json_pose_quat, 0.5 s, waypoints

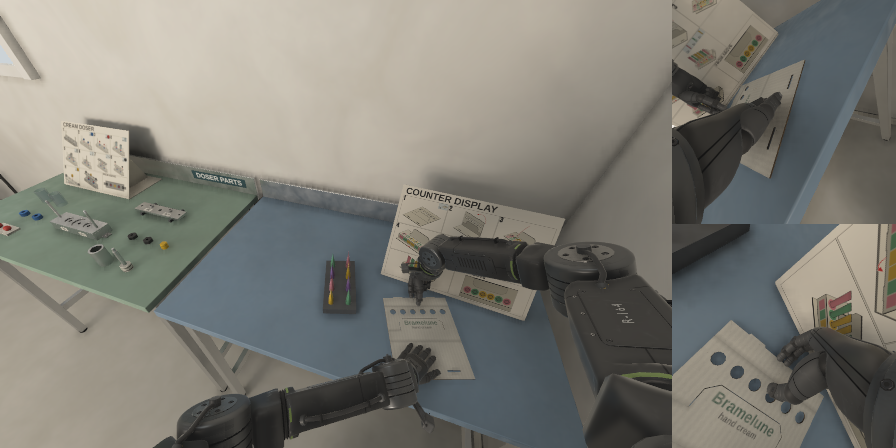R 520 -349 23, -46 11 -88, 86 -19 -48, 33, tips 13 18 104, 20 63 105, 6 65 106, -8 34 55, -18 33 50. L 323 -248 -10, 0 0 -100, -54 84 0, 25, tips 46 -87 62, 23 -120 82, 4 -131 83, -14 -121 82, -33 -103 71. Base. Camera 136 -20 691, 74 -17 -65, -22 -98 0
{"right": {"position": [0.520, -0.349, 0.023], "rotation": [0.193, -0.757, -0.606, 0.151], "gripper": 0.033, "thumb": [0.013, 0.018, 0.104], "index": [0.020, 0.063, 0.105], "middle": [0.006, 0.065, 0.106], "ring": [-0.008, 0.034, 0.055], "little": [-0.018, 0.033, 0.050]}, "left": {"position": [0.323, -0.248, -0.010], "rotation": [0.000, 0.279, -0.960, -0.002], "gripper": 0.025, "thumb": [0.046, -0.087, 0.062], "index": [0.023, -0.120, 0.082], "middle": [0.004, -0.131, 0.083], "ring": [-0.014, -0.121, 0.082], "little": [-0.033, -0.103, 0.071]}, "base": [0.000, 0.000, 0.000]}

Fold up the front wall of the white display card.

{"right": {"position": [0.509, -0.348, 0.056], "rotation": [0.235, -0.744, -0.598, 0.185], "gripper": 0.019, "index": [0.020, 0.058, 0.106], "middle": [0.005, 0.056, 0.104], "ring": [-0.009, 0.034, 0.055], "little": [-0.017, 0.033, 0.050]}, "left": {"position": [0.323, -0.245, -0.017], "rotation": [0.008, 0.280, -0.960, -0.026], "gripper": 0.010, "index": [0.021, -0.117, 0.084], "middle": [0.005, -0.115, 0.099], "ring": [-0.014, -0.118, 0.085], "little": [-0.034, -0.104, 0.071]}}
